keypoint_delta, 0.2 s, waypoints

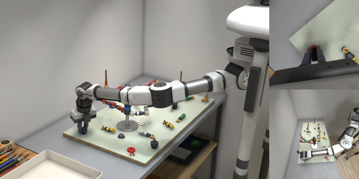R -237 830 1485, -11 98 17, 83 0 55, 18. Base. Camera 866, 0 38 92, 100 -1 0

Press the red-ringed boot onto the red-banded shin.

R500500500515500510485500490 B500500500
